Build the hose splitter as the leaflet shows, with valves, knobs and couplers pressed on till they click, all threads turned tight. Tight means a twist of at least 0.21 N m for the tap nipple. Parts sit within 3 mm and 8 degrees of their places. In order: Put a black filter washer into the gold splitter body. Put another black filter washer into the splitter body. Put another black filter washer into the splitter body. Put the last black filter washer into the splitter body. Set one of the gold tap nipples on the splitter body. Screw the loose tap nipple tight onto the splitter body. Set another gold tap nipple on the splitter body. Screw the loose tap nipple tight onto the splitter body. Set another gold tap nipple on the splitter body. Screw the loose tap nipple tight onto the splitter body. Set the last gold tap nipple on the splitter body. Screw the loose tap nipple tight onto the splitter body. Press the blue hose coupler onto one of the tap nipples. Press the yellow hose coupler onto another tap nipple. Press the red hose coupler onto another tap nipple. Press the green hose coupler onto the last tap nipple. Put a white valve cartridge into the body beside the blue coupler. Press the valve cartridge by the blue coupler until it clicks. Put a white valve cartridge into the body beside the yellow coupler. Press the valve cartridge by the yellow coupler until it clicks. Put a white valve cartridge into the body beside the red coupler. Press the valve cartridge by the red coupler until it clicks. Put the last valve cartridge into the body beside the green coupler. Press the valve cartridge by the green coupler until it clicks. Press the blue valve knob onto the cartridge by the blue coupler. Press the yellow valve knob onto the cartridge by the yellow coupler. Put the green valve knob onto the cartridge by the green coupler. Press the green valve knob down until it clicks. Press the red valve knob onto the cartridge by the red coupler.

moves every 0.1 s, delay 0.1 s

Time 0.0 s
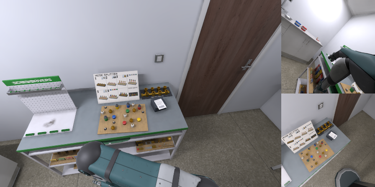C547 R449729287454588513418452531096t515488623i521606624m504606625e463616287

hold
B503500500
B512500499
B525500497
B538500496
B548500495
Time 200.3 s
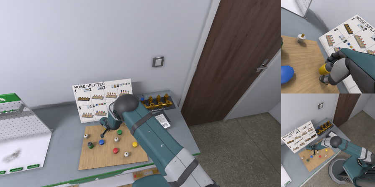C547 R438725376495600507435492575036t515521624i523572625m506572626e490597322

Rt500504500i500495500m500495500
Rt500504500i500495500m500495500
Rt500504500i500495500m500495500
Rt500506499i500497499m500496499
Rt502523493i499490497m500490496
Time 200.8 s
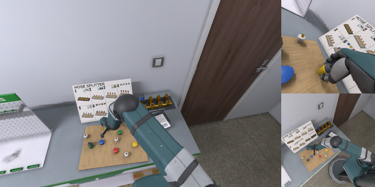C547 R438725376495600507435492575026t515525625i524566626m506566626e490597322

Rt504537484i498483493m499483491
Rt505541480i497480492m499481490
Rt505540481i497478492m499480491
hold
Ri496478492
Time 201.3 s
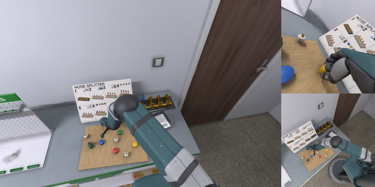C547 R438725376495600506435492575022t515529624i525566625m506565625e490597322

Rm499479490
hold
R500492500
R500479500
R505467503500501500500
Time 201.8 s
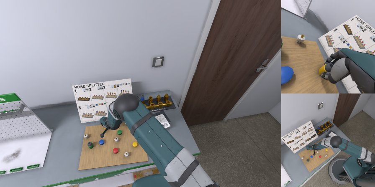C547 R438723376495600507435491575021t516529624i523566625m503564625e490596322

R514460510500503500500
R526465519500506500500
R536476527500508500500
R542486531500510500500
R544489533500510500500
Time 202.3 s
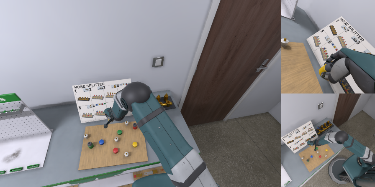C547 R450707384495600507442491581021t516529624i523566625m503564625e498582322

R545490533500510500500
R546490533500510499500
R546489534500510500500t503538481i497477491
R545489534500510500500
R545489533500509500500
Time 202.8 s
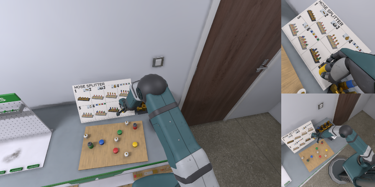C547 R475701403496600508459491591021t516529624i523566625m503564625e513579328

R546489533500509499500
R546490533500509499500
R546490534500509500500
R546490533501509500500t502538482
R546489533501509500500
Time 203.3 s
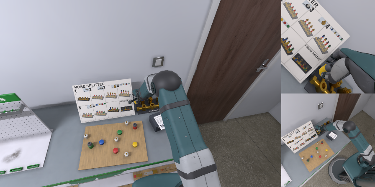C547 R495696418498600508473492596021t516529624i523566625m503564625e522579332

R546489533500508500500
R545489533500508500500
R542497530500507500500
R537511526500506500500
R527521519501504500500
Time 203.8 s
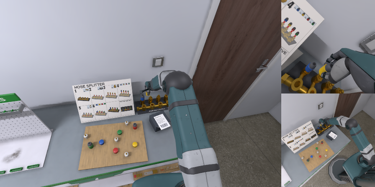C547 R519694436499600508488492599021t515529624i523565625m503564625e534585338

R515526510501502500500
R506521503
R502511500
hold
Rt502538482
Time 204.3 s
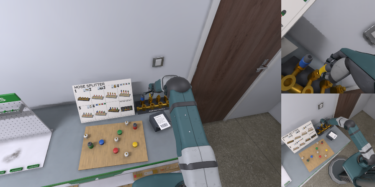C547 R523702438499600509490491599021t515529624i523565625m503564625e536593340

hold
hold
hold
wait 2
R499504503500502502500
R498508505499504504500
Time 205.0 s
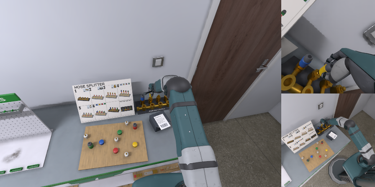C547 R523702438499600509490491599021t514529624i523565625m503565625e536593340

R498511504
R499510502500501501500
R500510500
R500509500
R500506500
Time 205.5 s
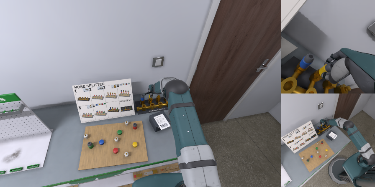C547 R522707440496600508494492599021t514529624i523565625m503565625e536598342

hold
hold
hold
R500507500
R500515500
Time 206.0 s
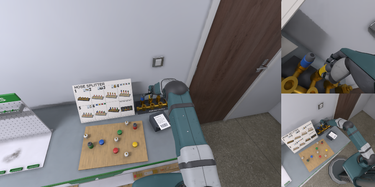C547 R522709440496600508494491599021t514529624i523565625m503565625e536599342

R500518500t502538482i497476491m503479490
R500519499
R500520500t507539481i498479492m501480490
hold
hold
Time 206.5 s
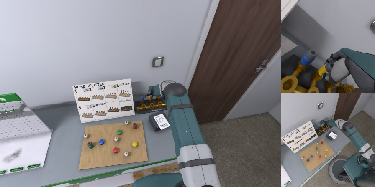C547 R522712442496599510494490599022t513528624i524564625m506564624e535603345

hold
hold
R499510499
R499505499
R499500500
R499496499
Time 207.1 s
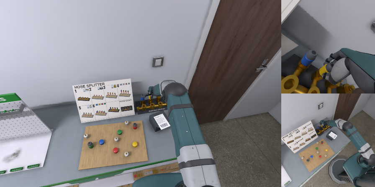C547 R522711440496600509494491599020t512529623i525564625m503564624e535602343

R499496500
R499496500
hold
hold
R500499500t504521493i498490497m501490496
R500501500t500501500i500500501m500499500
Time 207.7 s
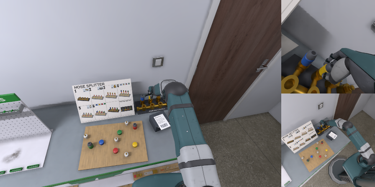C547 R522711439496600508494492599020t512529623i525564625m503564624e535601342

Rt500498500i500502500m500502500
Rt500496500i500504500m500504500
R500502500t501492500i499507499m500508500
Rt503492500i499508499m501509500
R500500500t503496501i499504500m503504501
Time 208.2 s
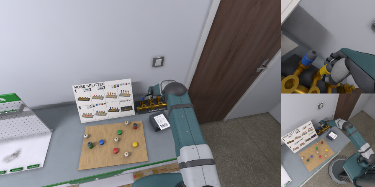C547 R522712440496600508494492599037t513521624i525572625m503573625e536602343

hold
Rt501501501
Rm501499500
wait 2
R500488500t501499500i499502500m500502500
R499474499
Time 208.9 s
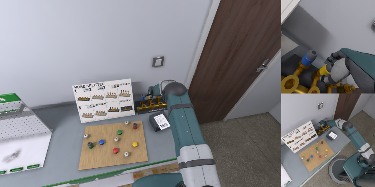C547 R522712440496600508494492599038t515520625i524573625m507573626e536602343

R498461495
R495459489500499500500
R488472476500497499500
R481490463499495499500
R478505456499495499500
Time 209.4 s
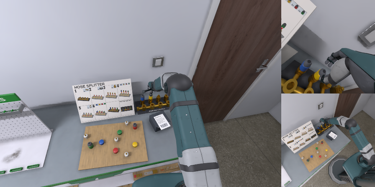C547 R518695433497600509491491599041t515519625i523575625m506575626e533583336

R478512455500495499500
R477515455500494499500
R477514456499494499500
R477515455499494499500
R477515455500493500500
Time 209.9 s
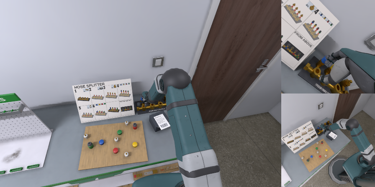C547 R509700412497600509482491598041t515519625i523575625m506575626e529577332

R477515455500493500500
R476514455499492499500
R477514456500492499500
R478514458500492500500
R482512464500494500500
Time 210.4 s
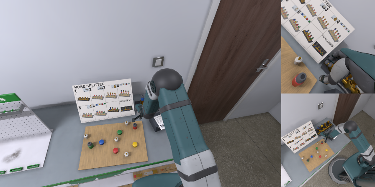C547 R497708389497600509469491595041t515519625i523575625m506575626e521575329

R486508474499495500500
R491505486
R496502495
hold
hold
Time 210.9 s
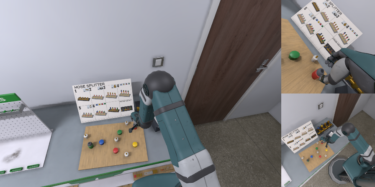C547 R491712378497600508462491592041t515519625i523575625m506575626e516576328

hold
hold
hold
R499500500
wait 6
R501508500
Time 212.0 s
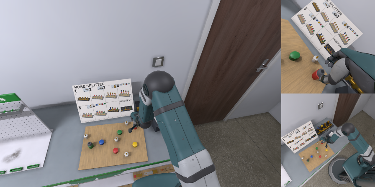C547 R491712377497600508462492592041t515519625i523575625m506575626e515576328

R501517500
R501524500
R501526499
R501522499
R501515499
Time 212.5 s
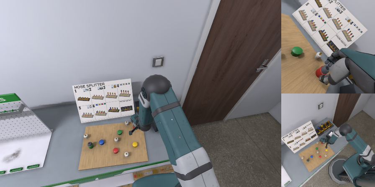C547 R491720377497600508462492592041t515519625i523575625m506575626e514584332

R500508500
hold
hold
hold
Rt500506500i500496500m500494500
hold
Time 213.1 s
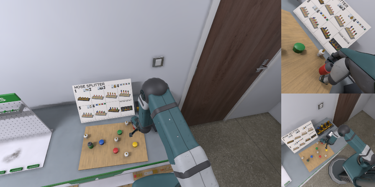C547 R491725377497600508462492592041t515519625i523575625m506575626e513588333

Rt500506500i500496500m500494500
Rt500505500i500496500m500494500
Rt500505500i500496500m500494500
Rt500500499i500496500m500499499
Rt500508498m500495498
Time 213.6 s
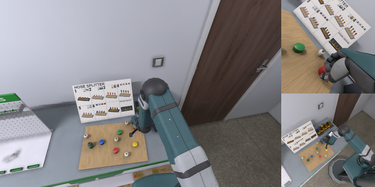C547 R491725377497600508462492592027t516526625i523569625m506567626e513588333

Rt502525492i499490497m499488495
Rt504539483i498483494m499481492
Rt505542480i498480493m499479490
Rt503535485i498483494m499482492
Rt502528489i498486496m499485494
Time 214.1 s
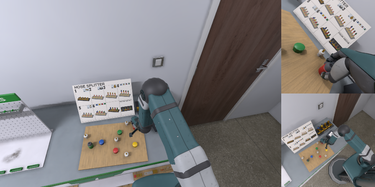C547 R491725377497600508462492592022t516530624i524567625m506566625e513588333

Rm500485494
hold
hold
R501487501
R504475505500501500500
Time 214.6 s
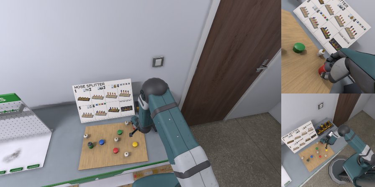C547 R491723377497600508462492592022t516529624i524567625m507565625e514586332

R514473518500504500500
R525479532500507500500
R531484541500509500500
R532487543500509500500
R532487543500508500500t502531487i498485495
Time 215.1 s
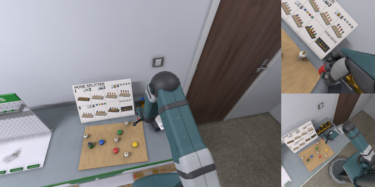C547 R501713391497600508472492596022t516529624i524567625m507565625e521580332

R533487542501508500500t503535484i497483494m499483492
R534487542501508500500t503538481i497481493m499481491
R534487543500508500500t504540480i497480493m499480491
R533487542500507500500
R533487542500506500500
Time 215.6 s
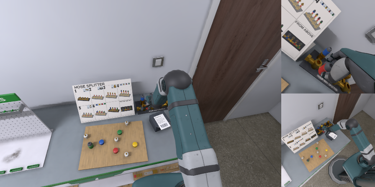C547 R519706415499600508487492599022t516530624i524567625m507566625e533582336

R533487542501506499500
R534487542501506500500
R533488541501506500500
R531489540500505500500
R524497530500504500500
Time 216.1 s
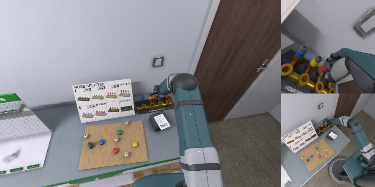C547 R534700434500600508497492600022t516530624i524567625m508566625e540587339

R516506519
R508508509501501500500
hold
hold
hold
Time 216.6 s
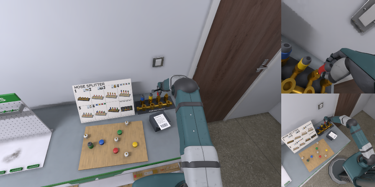C547 R540702442500600508500492600022t516530624i524567625m508566625e544594341

hold
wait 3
R500505502
R501511504
R501513503
R501511501
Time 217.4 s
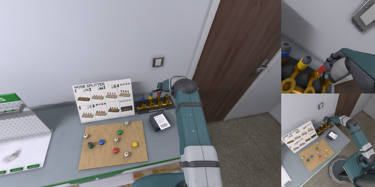C547 R540704443500600509500491600022t516530624i524567625m508566625e544597342

R500509500
R500509500
hold
hold
hold
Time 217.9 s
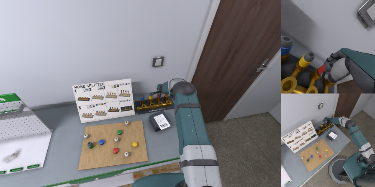C547 R540709443500600508500492600022t516530624i524567625m508566625e544601343

hold
hold
R500508500
R500515500
R500518500
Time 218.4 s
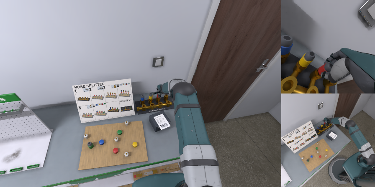C547 R540710443500600509500491600022t516530624i525567625m508566625e544601343

R500519499500500500500
R500520499
hold
R500518499
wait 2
R500512499
